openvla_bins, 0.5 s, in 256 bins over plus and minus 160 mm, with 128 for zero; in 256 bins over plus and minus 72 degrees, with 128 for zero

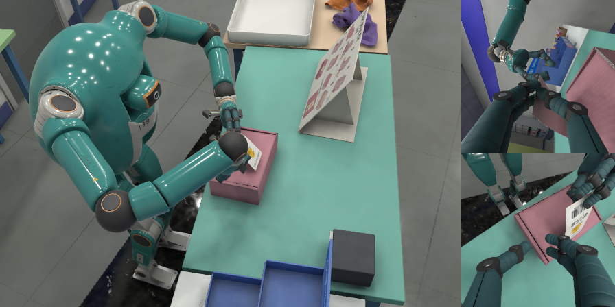R 5 46 1274, 0 27 96, 69 -70 19, 23, tips 0 -20 145, 12 19 147, -12 20 147. L 9 -47 1341, 13 67 -73, -6 74 67, 0, tips 0 7 146, 12 -4 147, -12 -3 146. Base. Camera 1139, -6 -66 -75

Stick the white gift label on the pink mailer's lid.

157 124 127 90 115 94 50 128 128 128 128 128 128 128 128 128 128 128 128 128 128 128 0 128 128 128 128 128 128 128 128 128 128 128 128
